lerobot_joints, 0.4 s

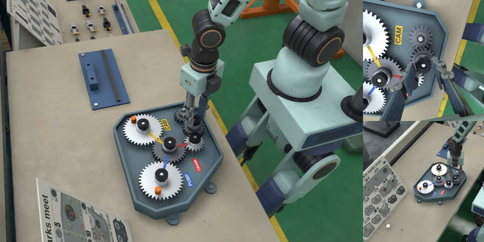R joints -12 9 -20 145 6 26 -127, 299 -32 101, 0 0 -100, -91 -41 1, 37. Torso joints 405. Base. Camera 605 551 828, -27 -60 -75, -94 34 7
{"j1.pos": -12.3, "j2.pos": 9.0, "j3.pos": -19.6, "j4.pos": 145.4, "j5.pos": 6.3, "j6.pos": 26.4, "j7.pos": -127.3, "grip.pos": 27, "t1.pos": 404.9, "forward.pos": 0.0, "left.pos": 0.0, "turn_left.pos": 0.0}

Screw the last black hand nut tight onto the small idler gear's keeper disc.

{"j1.pos": -12.3, "j2.pos": 9.0, "j3.pos": -19.6, "j4.pos": 145.4, "j5.pos": 6.3, "j6.pos": 26.4, "j7.pos": -127.3, "grip.pos": 33, "t1.pos": 404.9, "forward.pos": 0.0, "left.pos": 0.0, "turn_left.pos": 0.0}
